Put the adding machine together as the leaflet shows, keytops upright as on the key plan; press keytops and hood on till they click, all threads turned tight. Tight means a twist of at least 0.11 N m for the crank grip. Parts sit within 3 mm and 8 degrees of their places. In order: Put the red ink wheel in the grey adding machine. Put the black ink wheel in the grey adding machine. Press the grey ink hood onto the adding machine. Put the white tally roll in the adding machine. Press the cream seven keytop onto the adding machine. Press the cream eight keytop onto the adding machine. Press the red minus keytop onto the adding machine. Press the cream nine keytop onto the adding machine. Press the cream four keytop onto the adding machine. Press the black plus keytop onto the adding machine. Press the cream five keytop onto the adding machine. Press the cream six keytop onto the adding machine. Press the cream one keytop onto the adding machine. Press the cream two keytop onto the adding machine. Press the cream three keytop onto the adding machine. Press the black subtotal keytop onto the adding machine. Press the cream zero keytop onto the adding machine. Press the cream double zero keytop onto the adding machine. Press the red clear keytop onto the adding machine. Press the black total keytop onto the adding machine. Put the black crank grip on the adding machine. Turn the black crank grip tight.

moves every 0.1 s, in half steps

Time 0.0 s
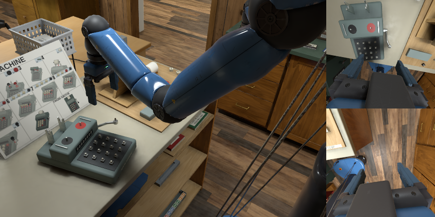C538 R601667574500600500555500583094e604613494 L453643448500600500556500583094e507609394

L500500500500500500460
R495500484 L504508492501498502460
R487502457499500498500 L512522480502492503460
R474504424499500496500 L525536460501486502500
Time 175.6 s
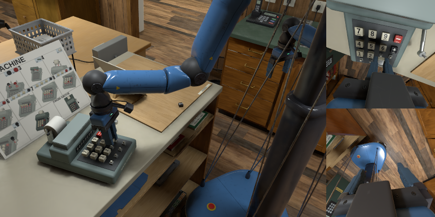C538 R637676544500600500588500547094e675614473 L459678429513599496533500594018e528622456

L500514500500500500500
L500508500
hold
hold
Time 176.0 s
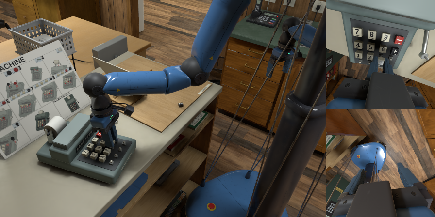C538 R637676544500600500588500547094e675614474 L459680429513599496533500594018e528622456

hold
L500504500
L502510502
L502516502
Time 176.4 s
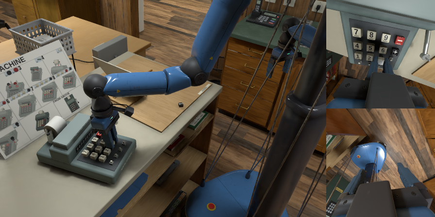C538 R637676544500600500588500547094e675614474 L460681429513599496533500594018e528622456

L502520500
L500522500
L500522500
L500524500
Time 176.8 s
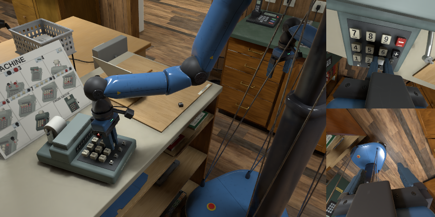C538 R638676544500600500588500547094e675614473 L460683429513599495533500594018e528622456

L500526500
L500516500
L500504500
L500498500
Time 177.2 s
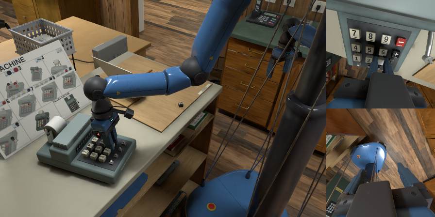C538 R637676544500600500588500547094e675614474 L460683429513599496533500594018e528622456

L500496500
hold
hold
L500498500500498500510
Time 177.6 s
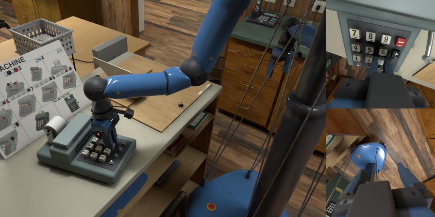C538 R637676544500600500588500547094e675614473 L460683429513599496533500594018e528622456

L500500500500498500505
L500502500500500500500
hold
L500500500
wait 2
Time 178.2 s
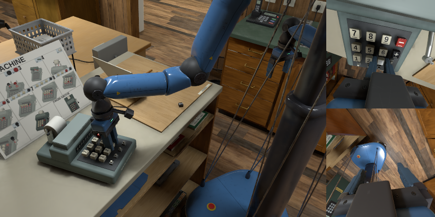C538 R637676544500600500588500547094e675614474 L459684429513599496533500594023e528622456

hold
L500486500
L498470502500500500511
L495458517498496500500
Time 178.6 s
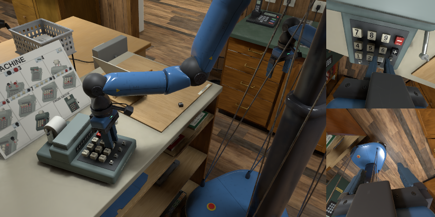C538 R637676544500600500588500547094e675614474 L459679430513599495532500595023e528622456

L488452536498490502500
L476452567497480505500
L466454592493468507500
L462460607491460509500
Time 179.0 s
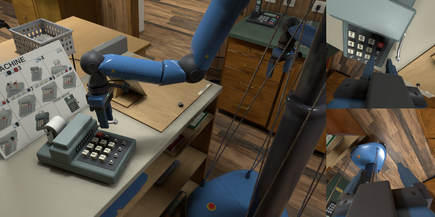C538 R637676544500600500588500547094e675614473 L453669446510599493514506599034e526622460

L461464610491458509500
L459464610491458509500
L458464608494458511500
L460464608494458511500
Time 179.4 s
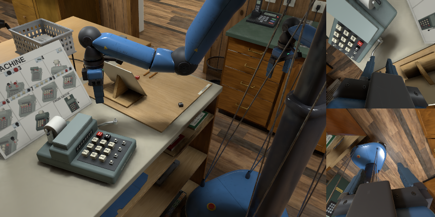C538 R637676544500600500588500547094e675614474 L444661470505599489481512597034e520620468

L460460608494458511500
L460458608496458513500
L460456606496458513500
L460454606496458513500
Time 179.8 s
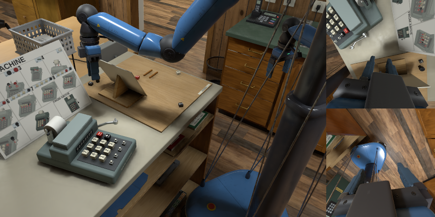C538 R637676544500600500588500547094e675614473 L435651494500599484450513586034e510614478

L462452605496460515500
L462448605496460515500
L464448603498460514500
L464446603498460514500
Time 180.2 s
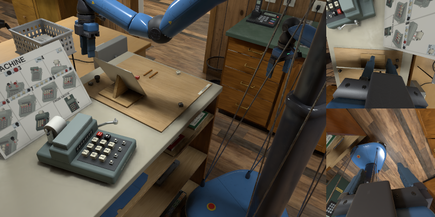C538 R637676544500600500588500547094e675614473 L427642514495598481428510568034e500602492

L464444603498460514500
L465446599498462514500
L466450590498466514500
L473464573500476510500
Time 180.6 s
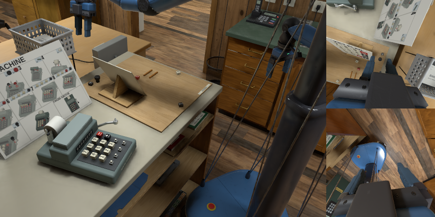C538 R637676544500600500588500547094e675614473 L418629538491597476410502543034e491583507

L482476551501486506500
L492490524
L497496505502498502500
hold
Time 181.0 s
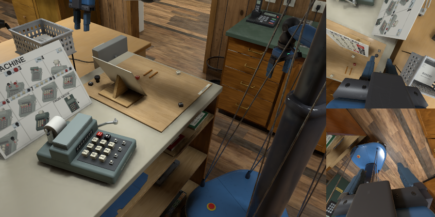C538 R637676544500600500588500547094e675614474 L416627543490597476408500538034e488574512

hold
hold
R500504500 L500506500
R500514500e500512500 L500514500e500512500
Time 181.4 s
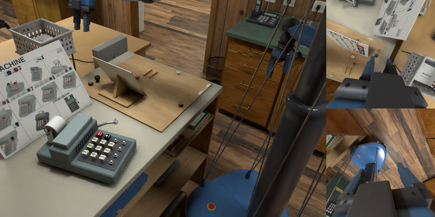C538 R637677544500600500588500547094e675614473 L416628543490597476408500538034e488574512

R500524500e500526500 L500522500e500526500
R500530500e500536500 L500530500e500534500
R500538500e500538500 L500538500e500538500
R500546500e500540500 L500548500e500540500
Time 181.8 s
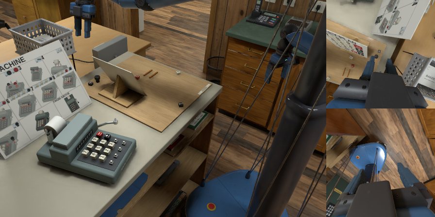C538 R637685544500600500588500547094e675621474 L416636543490597476408500538034e488581512

R500552500e500540500 L500552500e500542500
R500546500e500540500 L500544500e500542500
R502538500e500540500 L500538500e500540500
R502538500e500540500 L500538500e500540500
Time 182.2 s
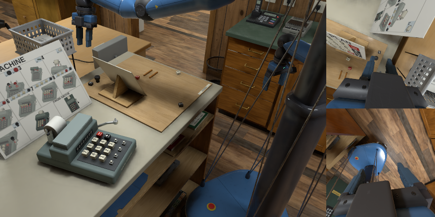C538 R637695544500600500588500547094e675630474 L416646543490597476408500538034e488590512

R500540498e500540500 L500540500e500542500
R500542500e500540500 L500542500e500542500
R500538500e500540500 L500538500e500540500
R500536500e500540500 L500536500e500540500
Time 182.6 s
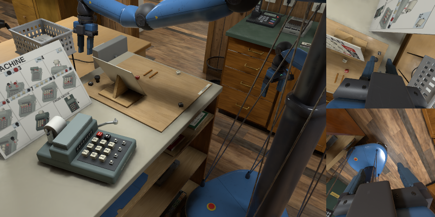C538 R637704544500600500588500547094e675639474 L416655543490597476408500538034e488599512

R500540500e500540500 L500538500e500542500
R500542500e500540500 L500542500e500542500
R500538500e500540500 L500540500e500540500
R500540500e500540500 L500538500e500540500
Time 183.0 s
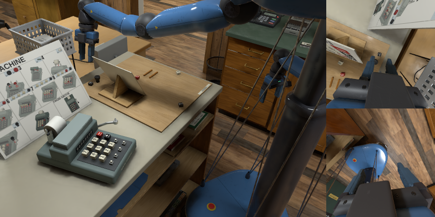C538 R637713544500600500588500547094e675648474 L416664543490597476408500538034e488608512

R500538500e500540500 L500536500e500542500
R500540500e500540500 L500540500e500542500
R500542500e500540500 L500542500e500542500
R500540500e500540500 L500540500e500542500
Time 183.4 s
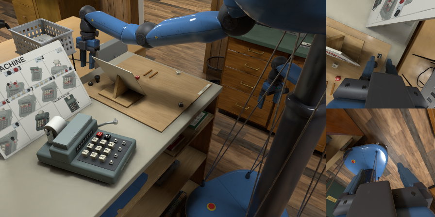C538 R637723544500600500588500547094e675657474 L416673543490597476408500538034e488617512

R500538500e500540500 L500538500e500542500
R500540500e500540500 L500540500e500542500
R502540500e500540500 L500540500e500542500
R502540500e500540500 L500540500e500542500
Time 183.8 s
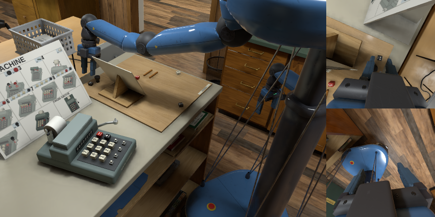C538 R637731544500600500588500547094e675667474 L416682543490597476408500538034e488626512

R500536500e500540500 L500536500e500542500
R500528500e502540500 L500528500e500540500
R500518500e502528500 L500518500e500530500
R500510498 L502508498
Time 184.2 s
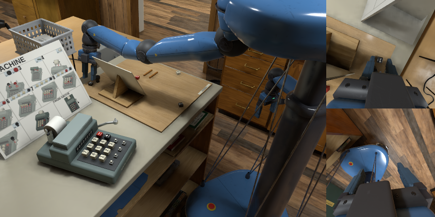C538 R637737544500600500588500547094e675675473 L416688543490597477408500538034e488634512

L502502498
hold
hold
L500504500
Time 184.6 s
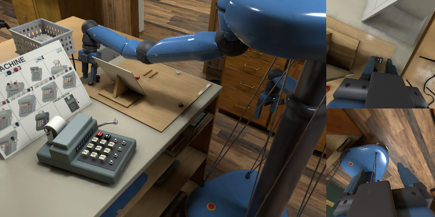C538 R637737544500600500588500547094e675675473 L416688543490597476408500538034e488635512

L500516500500504500500
L500528498500508500500
L500534498
L500530498
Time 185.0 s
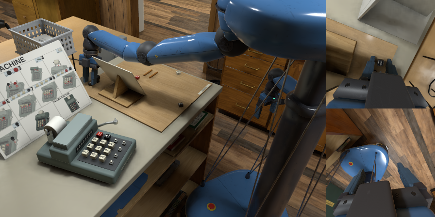C538 R637737544500600500588500547094e675675473 L416694543489597477409500542034e489636511

L498518500
L500510500
hold
hold
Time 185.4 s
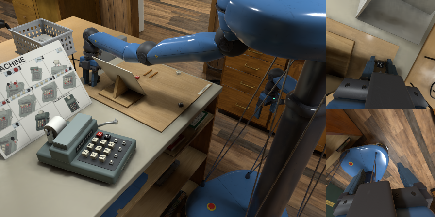C538 R637737544500600500588500547094e675675473 L416696543489597477409500542034e489636511

hold
L500500500500500500466
hold
hold
hold
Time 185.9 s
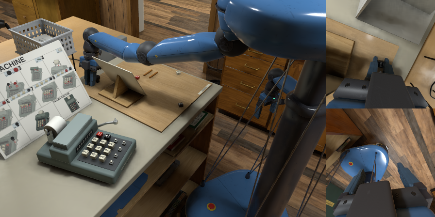C538 R637737544500600500588500547094e675675473 L416696543489597477409500542018e489636511

hold
hold
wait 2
L500486500
L498470500
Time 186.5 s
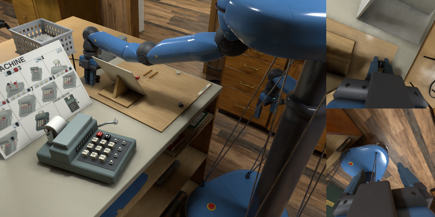C538 R637737544500600500588500547094e675675473 L416694543489597477409500542018e489636511

L489456498
L482444499
L489430508
L504422515
